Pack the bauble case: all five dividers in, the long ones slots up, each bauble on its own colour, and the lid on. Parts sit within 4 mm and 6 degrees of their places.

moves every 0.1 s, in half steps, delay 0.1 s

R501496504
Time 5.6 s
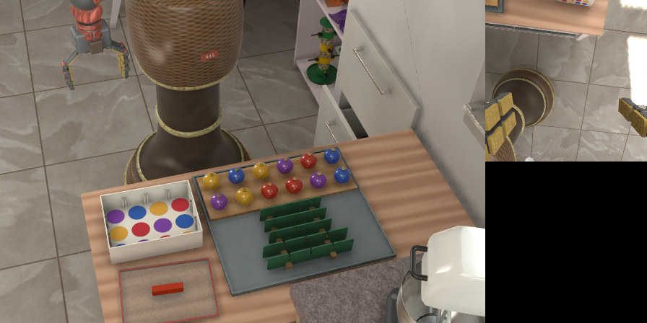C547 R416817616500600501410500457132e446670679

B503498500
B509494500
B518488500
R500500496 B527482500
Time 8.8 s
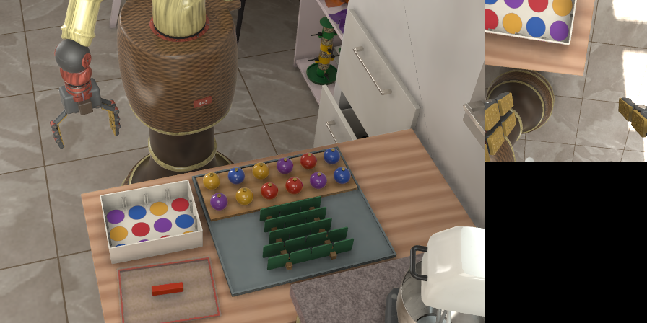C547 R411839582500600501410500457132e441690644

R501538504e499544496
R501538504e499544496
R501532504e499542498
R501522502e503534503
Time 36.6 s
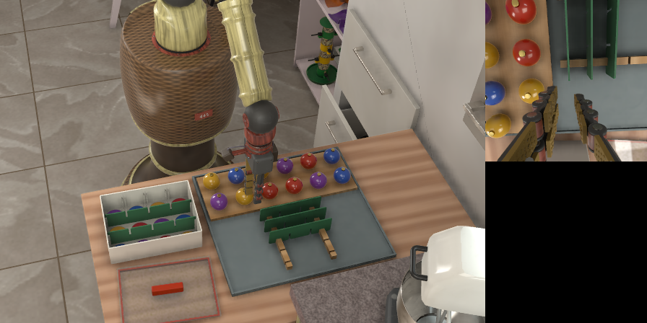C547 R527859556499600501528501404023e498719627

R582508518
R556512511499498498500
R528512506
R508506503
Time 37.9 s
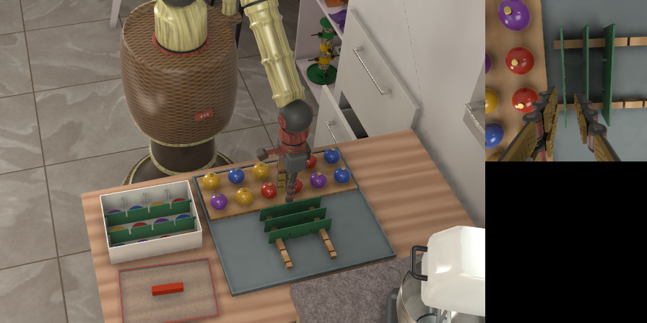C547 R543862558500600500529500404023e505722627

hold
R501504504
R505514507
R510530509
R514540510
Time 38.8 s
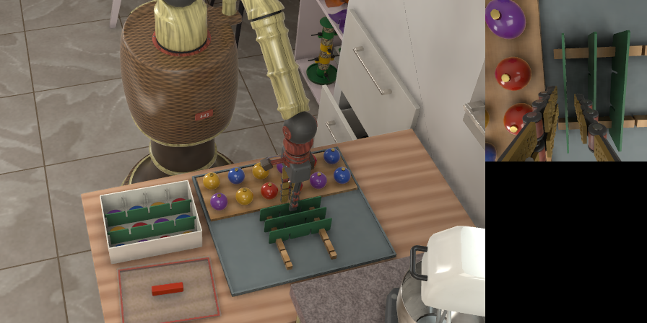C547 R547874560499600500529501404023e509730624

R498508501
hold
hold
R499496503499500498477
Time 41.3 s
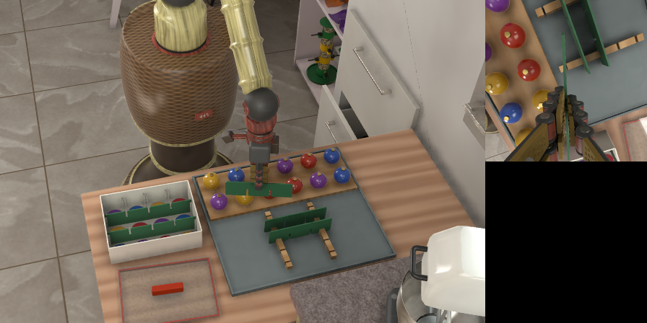C547 R521852557502600500491500400002e493713631

R410496487500538500500
R410498487500538500500
R410496487500538500500
R410496489498536501500
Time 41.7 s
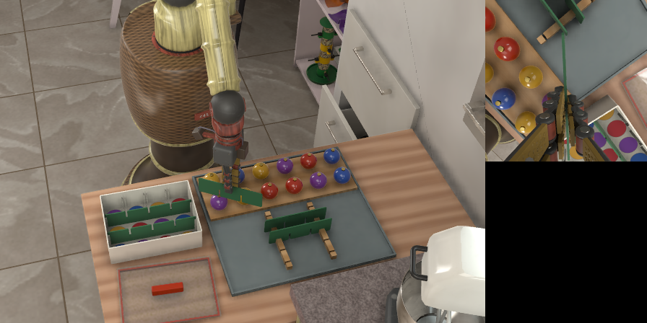C547 R502852554503600500464501407002e483712630

R410496489498536501500
R411498491498538501500
R410498489500538500500
R410498489500538500500
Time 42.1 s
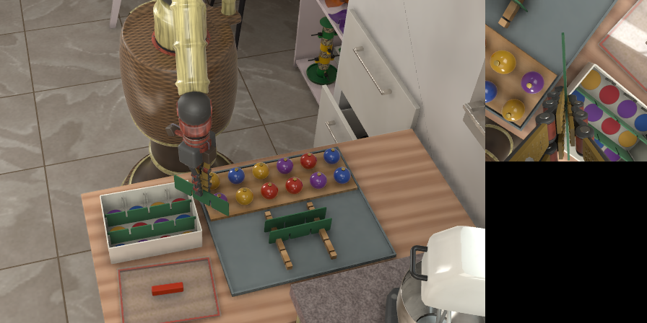C547 R483852551503600498440500420002e474711629

R410496489500538500500
R411496491498538501500
R413496490498536501500
R413498490499536503500
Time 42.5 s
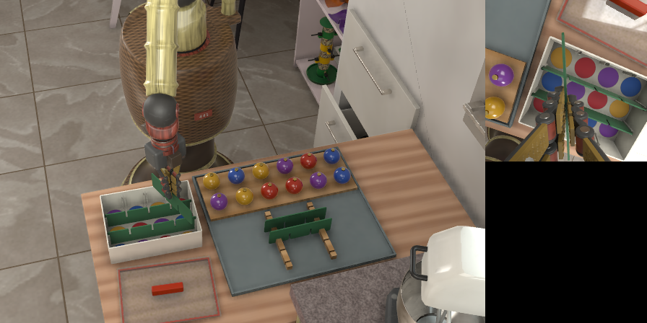C547 R464852549503600497420501440002e465711628

R412498489499538503500
R415500490498538501500
R420506492498534501500
R429516493498528501500
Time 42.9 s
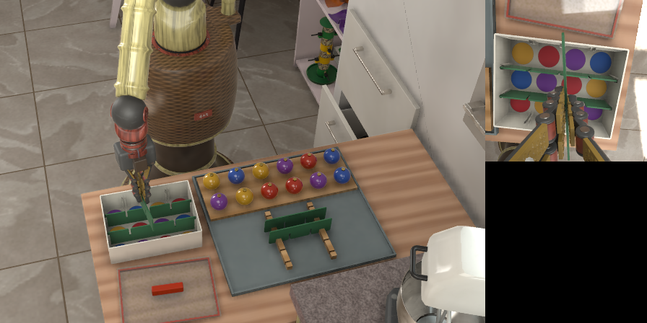C547 R446853546503600496407501463002e457713627

R453520494498520501500
R478520500501510502500
R494510502501504502500
R501500502
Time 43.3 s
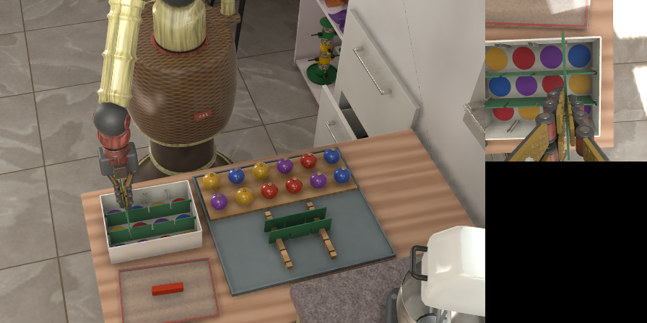C547 R437858545501600496403500475002e451717624

R501496502498500501500
R501496504
hold
hold
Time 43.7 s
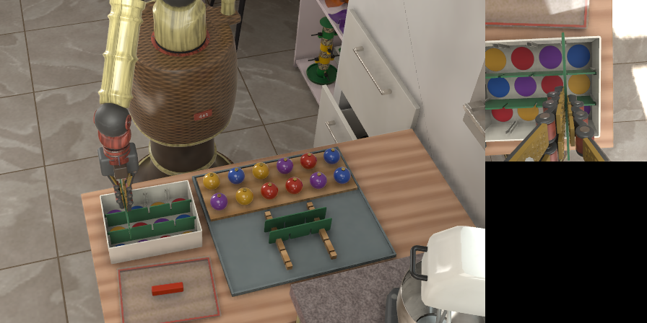C547 R437858545501600495403500475002e451717624

R501496502
R503496503
hold
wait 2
R501510504
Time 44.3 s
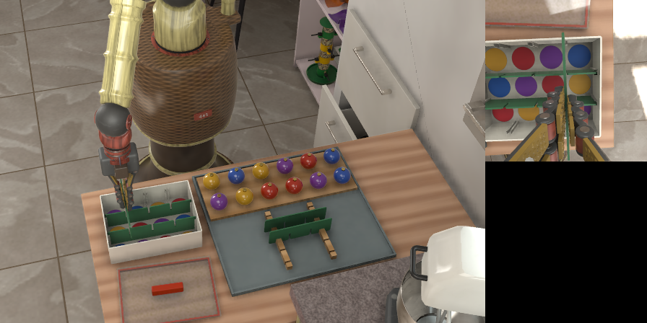C547 R437858545501600495403500475002e452716624

R501522504
R500520506
R498506507
R498502507500500500500
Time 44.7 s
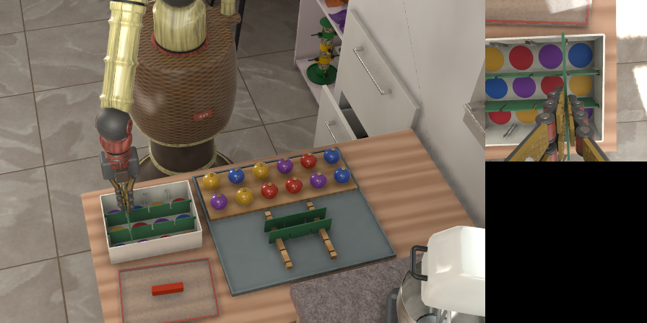C547 R437862546501600495403500475002e451718623

R501502504504500500500
R502508499507500502500
R502510499508500503500
R502514499505500502500
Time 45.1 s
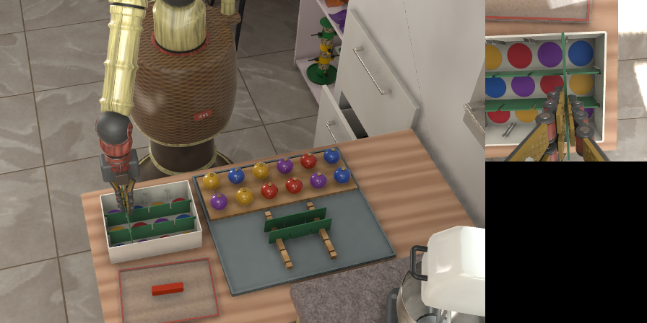C547 R437863545501600499403500475002e451720621

R503516501
R501524502
R501530504
R501538504
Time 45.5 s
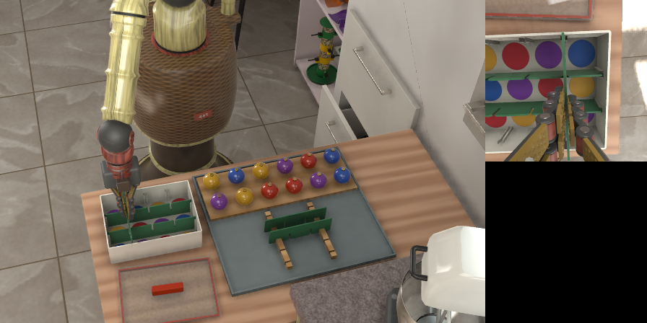C547 R437868545500600501403500475002e451723618

R501538502
R501528502
R501516502500500500514
hold
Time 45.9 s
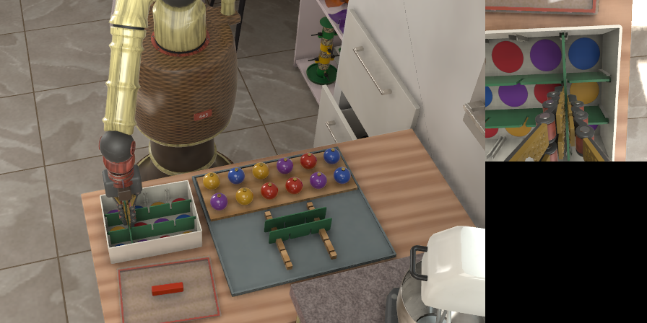C547 R437876545500600501403500476002e451729614

hold
R501496502
hold
hold
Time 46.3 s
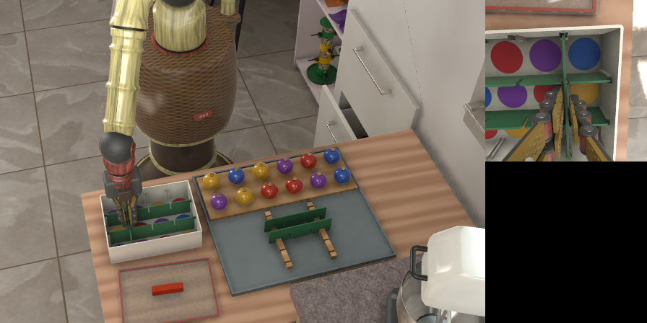C547 R437877545500600501403500476016e450729614

hold
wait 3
R501484504
R503468503
R507442502498502501500
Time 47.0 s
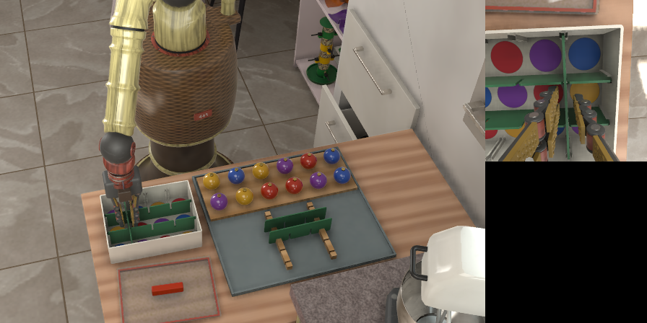C547 R437875545500600501403500475020e451727615

R519426504498508501503
R547426506500518500500
R578442507502528499500
R595468507502534499500
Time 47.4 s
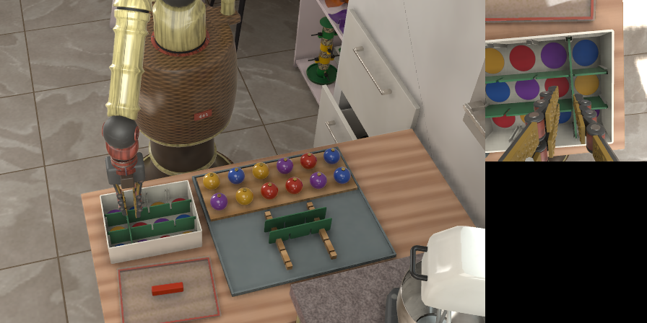C547 R444861546500600500401500484021e457718621

R600488509500538500500
R600496509499538498500
R598494510499538498500
R598496510501538497500
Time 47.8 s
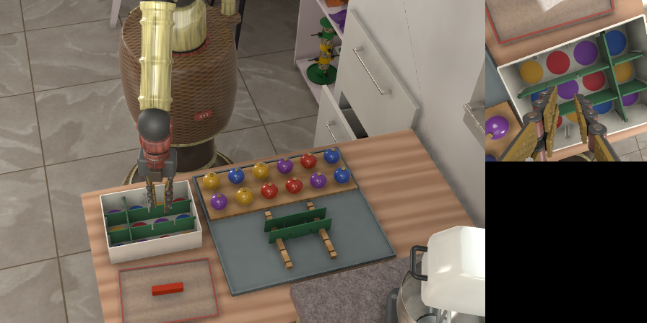C547 R462859547499600500400499508023e465717623

R600498509501538497500
R600498509499536498500
R600496509499536498500
R598494510499538498500
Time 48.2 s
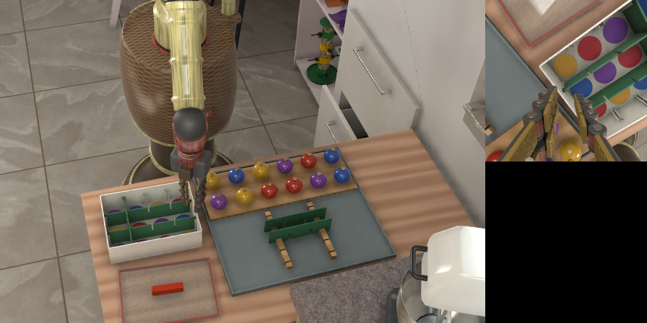C547 R486859548499600500407499538023e477717624

R598496510499538498500
R600496509499538498500
R599496507499538498500
R599496507501538497500
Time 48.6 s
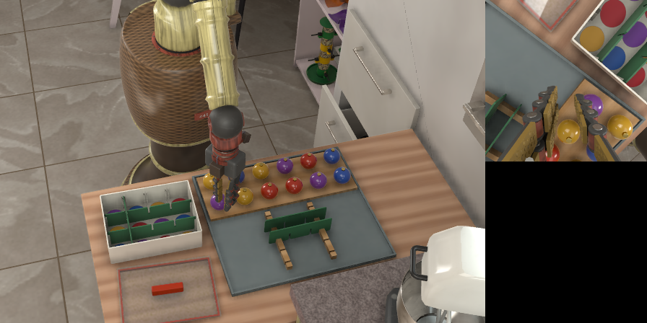C547 R507859550500600500421500562023e488718624

R596498510502538499500
R597498508499538498500
R597496508499538498500
R598496510499536498500
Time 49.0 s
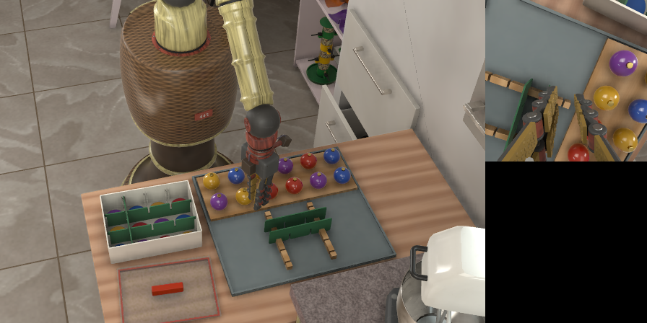C547 R528859551499600500442500581023e498721625

R595498509499536498500
R589504509501534497500
R578506507501530497500
R551510504499522498500
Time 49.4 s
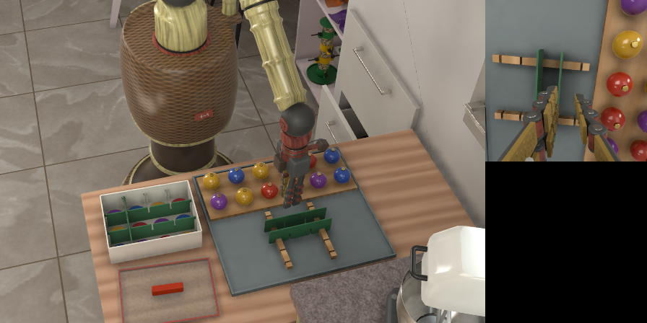C547 R546860553499600500462499592023e506724625

R527512503499512498500
R509506501
R501500502499502498500
hold
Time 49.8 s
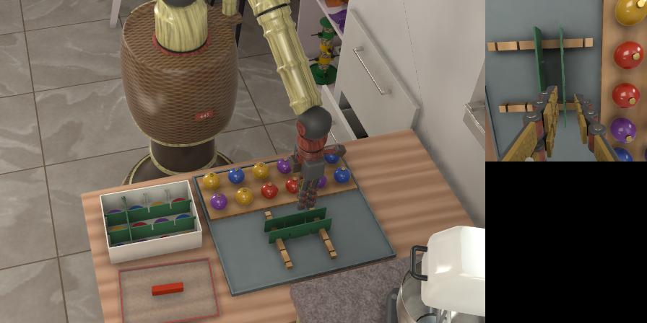C547 R554862553500600500472500596023e511728624

hold
hold
hold
R496498500
R493498498
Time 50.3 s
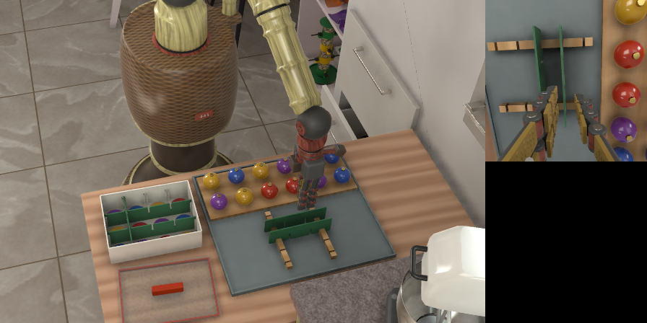C547 R554862553500600500472500596023e511728624

hold
hold
hold
R494502500
R490512497
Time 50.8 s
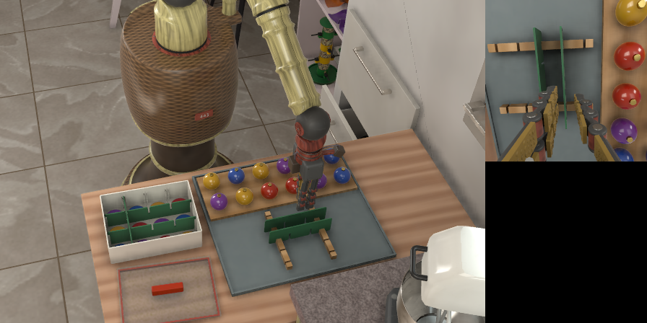C547 R553863553500600500472500596023e510728624

R485526495
R483538494
R485540495
R488536496
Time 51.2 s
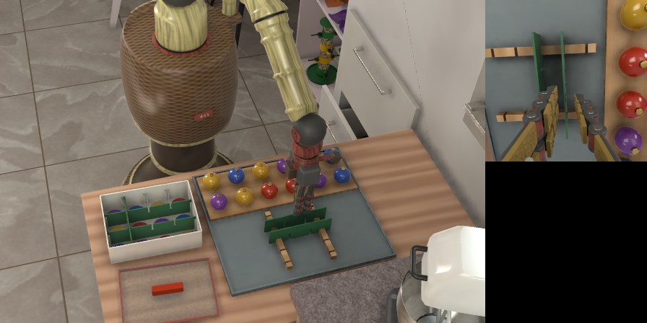C547 R551869551500600500472500596023e510732621

R493526498
R496518501
R498508501
hold
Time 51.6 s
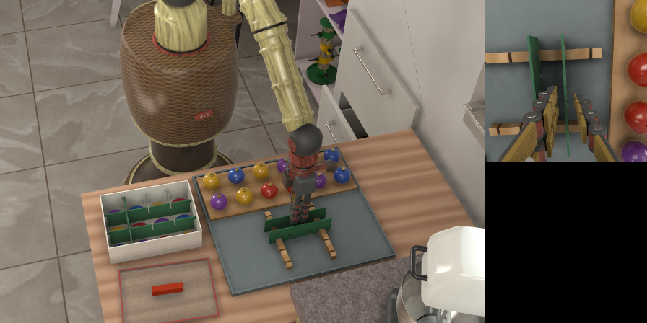C547 R550875551500600500472500596023e511735619

hold
R496496501500500500477
hold
hold
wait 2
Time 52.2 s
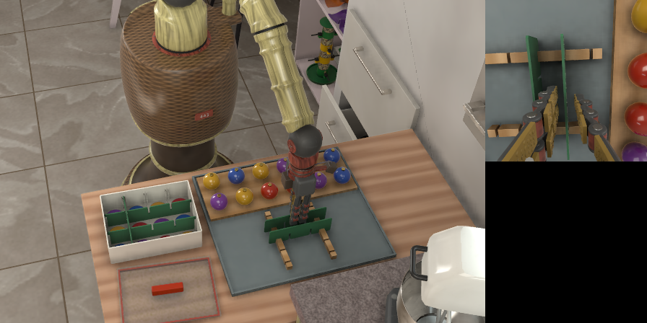C547 R550875551500600500472500596023e511735619

hold
hold
hold
hold
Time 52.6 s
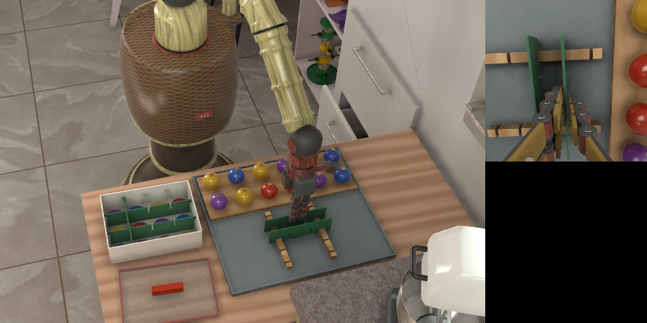C547 R550875551500600500472500596003e511735619

hold
hold
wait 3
R498484501
R498466501
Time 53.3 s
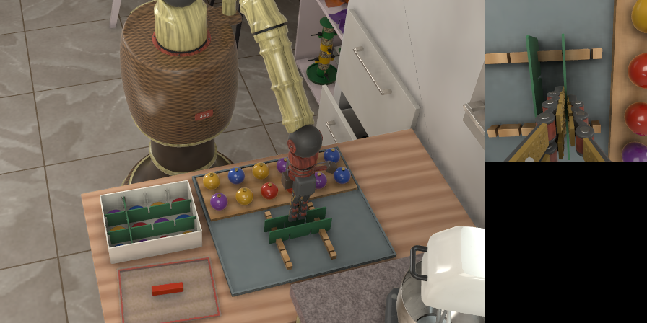C547 R550875551500600500472500596002e511735619

R496438501500498500500
R490416502500496500500
R468406499500486500500
R444414500501476502500
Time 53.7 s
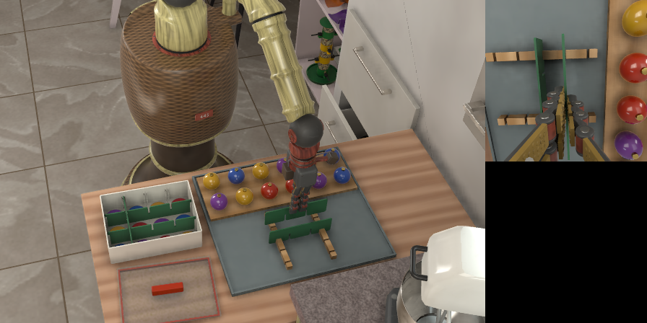C547 R549865551500600500471500596002e508728623

R425440499501468502500
R416468498501464502500
R412490499501462502500
R413494497499462503500
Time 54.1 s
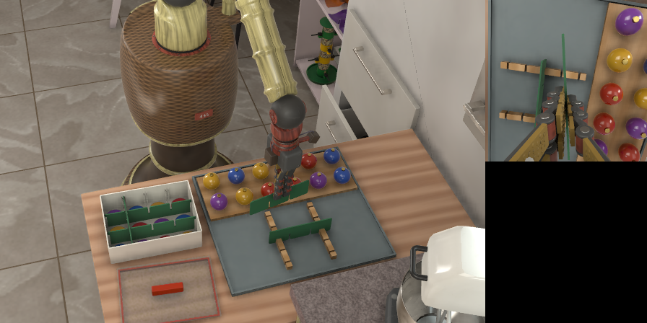C547 R533852551500600500448500585002e497718627

R412496499499462503500
R412496499499460503500
R412498499499460503500
R414496499499462503500
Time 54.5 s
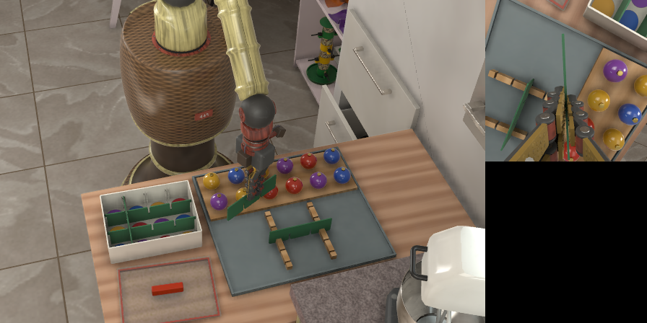C547 R515852550499600499426500567002e488715628

R412498499499462503500
R412498499499462503500
R412496499499462503500
R415496500499462503500
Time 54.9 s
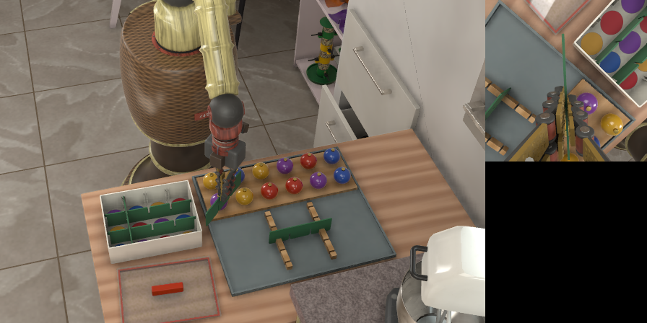C547 R496852550499600498410500544002e480713629

R414496499498460501500
R414498499498460501500
R415498500498462501500
R415496500499462503500
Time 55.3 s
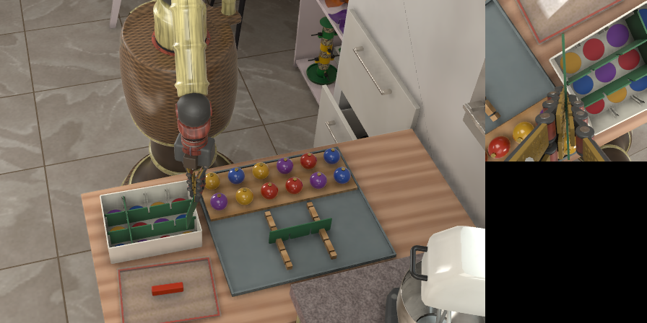C547 R478852549500600496401501517002e471711629

R415496500499462503500
R416500500498462501500
R423508499498464501500
R432516500496468501500
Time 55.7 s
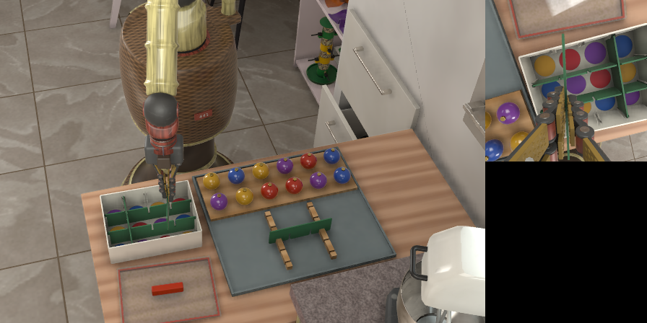C547 R463852549501600496400501492002e464711629

R453522501499478503500
R475520503499488503500
R494512502
hold
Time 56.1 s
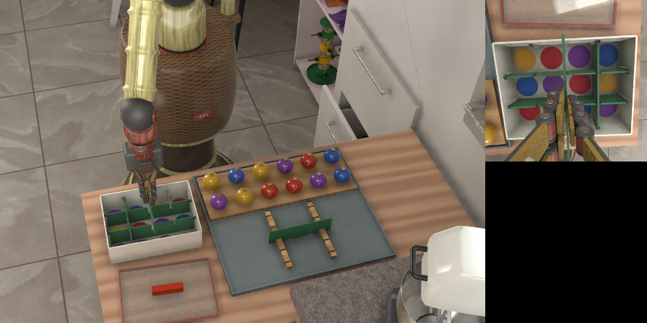C547 R452857548501600495403500475002e459714627

hold
hold
hold
hold
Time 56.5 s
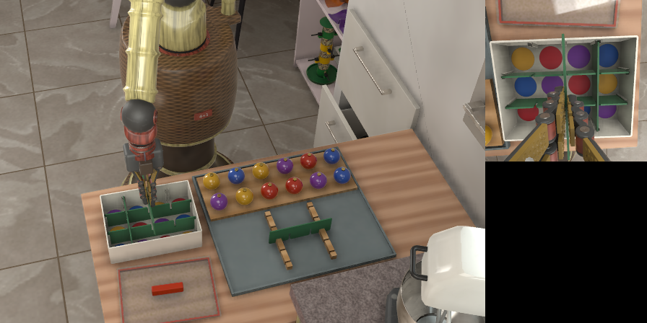C547 R452858548501600495403500475002e459714627

R501496504
R504494505
Re501498485
hold
R501498502
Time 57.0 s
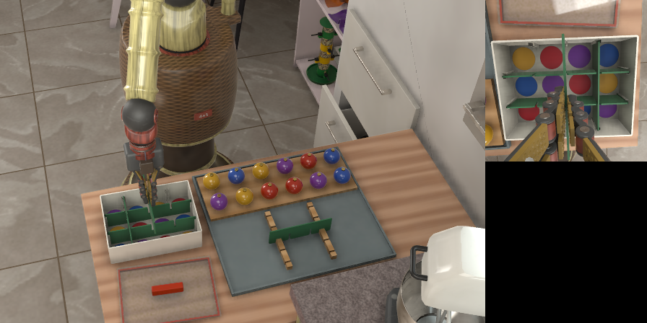C547 R452857549501600495403500475002e459714627

hold
R500504504
R500518504
R500522504
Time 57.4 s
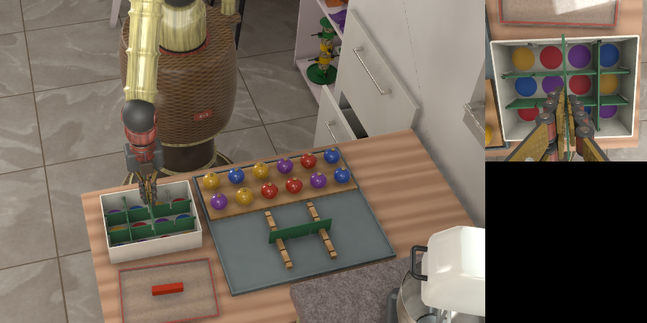C547 R452858549501600495403500475002e459714626

R500514504499502498500
R500502504500502500500
R500502506504500500500
R501504502507498502500
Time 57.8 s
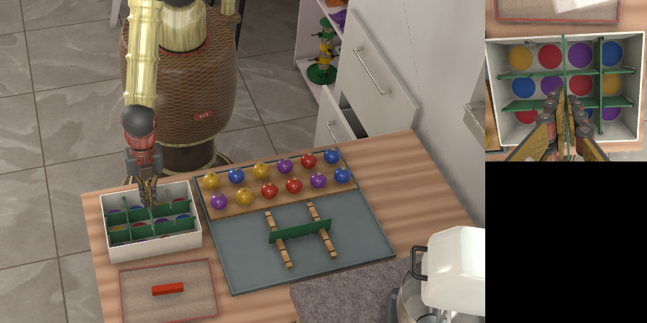C547 R452862549501600496403500476002e458716624

R501510497507500502500
R502514499505500502500
R501514502503500501500
R501518502
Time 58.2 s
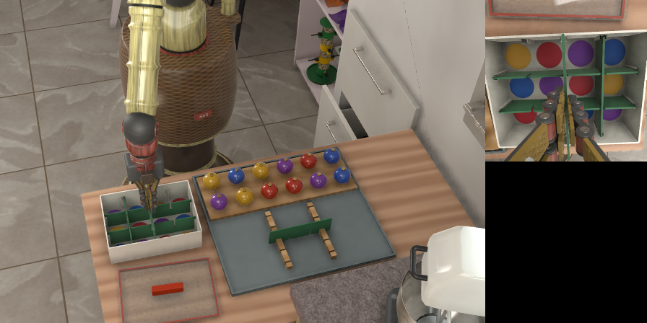C547 R452865549500600500403500475002e459719621

R501526502
R501534502
R503540501
R503534501
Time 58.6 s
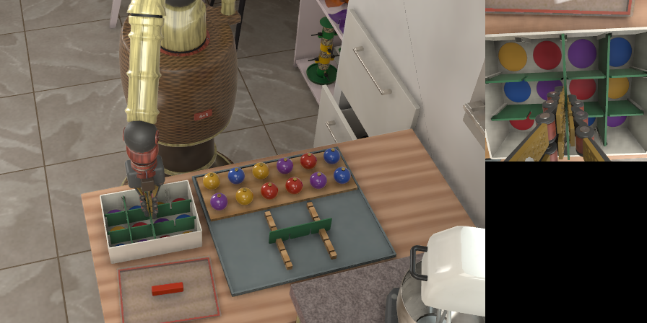C547 R452873549500600501403500476002e458724617

R501524504
R500510504500500500514
hold
R501496502
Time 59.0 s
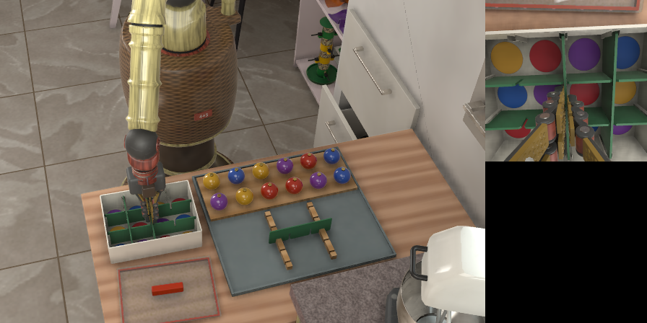C547 R452876549500600501403500476002e458726615

hold
hold
hold
hold
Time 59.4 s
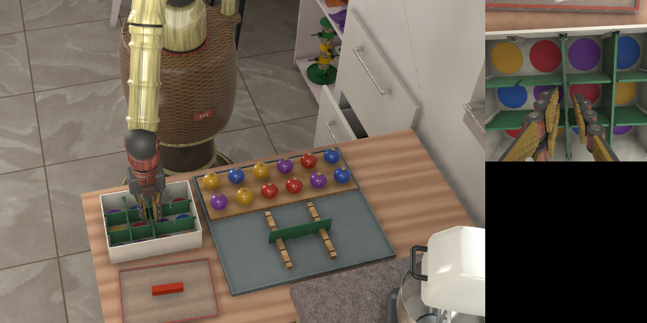C547 R452876549500600501403501476020e458726615

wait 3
R501486502
R501470504
R507444502498504501500
R520426501498508501503
R547426499500518500500
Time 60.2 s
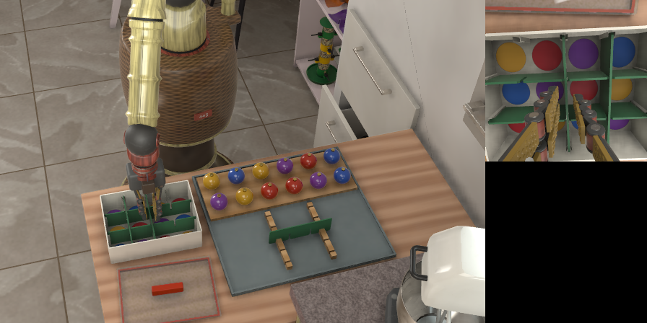C547 R452871549500600500403500477020e459723618

R570444499502528499500
R587468497502536499500
R589486498500538500500
R589494498500538500500
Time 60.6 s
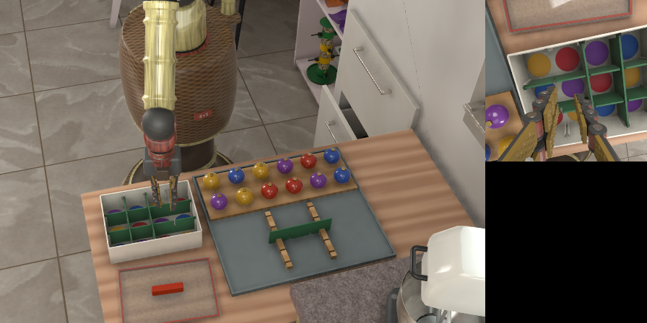C547 R465860548500600500400500495023e466716623

R587496499499536498500
R589496498499536498500
R589496498499538498500
R589496498499538498500
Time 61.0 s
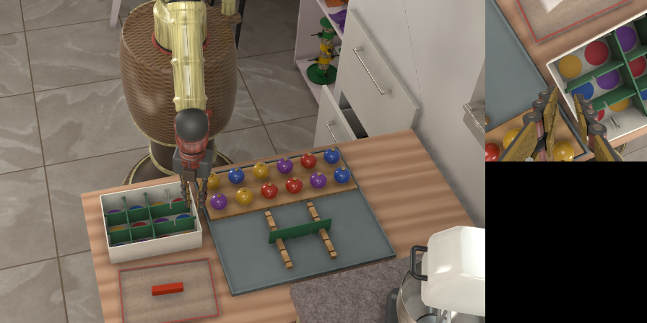C547 R487859547500600500403500525023e478717622

R587498499499538498500
R587496499499538498500
R587496499500536500500
R589496498500536500500
